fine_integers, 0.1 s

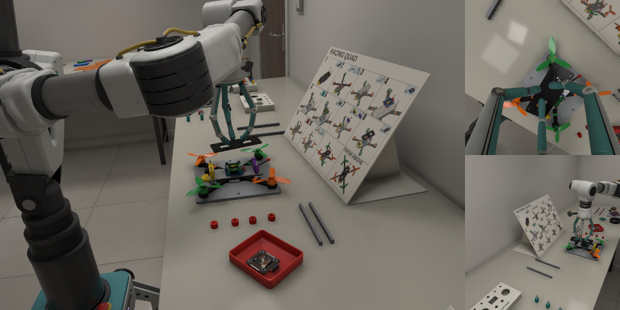R 537 -28 87, 2 -5 -100, 17 -98 5, 23, tips 0 -10 198, 20 10 199, -20 10 199. Base. Camera 468 -860 428, 7 90 -42, 99 -11 -8
53685,-2848,8706,30788,2687,283,2336,0,-979,19791,1991,966,19924,-1999,995,19943,0,0,0

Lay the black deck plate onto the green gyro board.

52718,-6730,8030,30905,348,78,838,0,-298,19578,509,321,19444,-487,305,19444,-2,6,1
